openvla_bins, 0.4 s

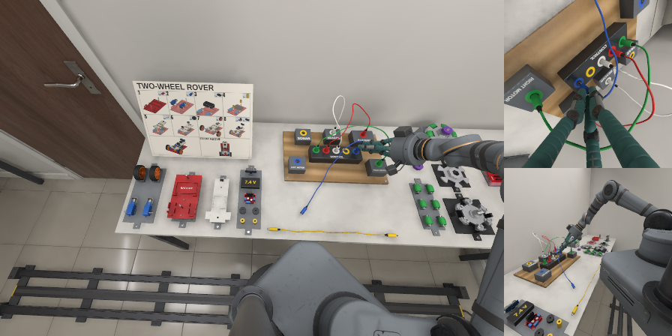R 426 -81 803, -34 -13 93, -94 6 -34, 9. Base. Camera 780, 0 -46 -89

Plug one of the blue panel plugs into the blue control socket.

128 132 136 127 128 128 0 128 128 128
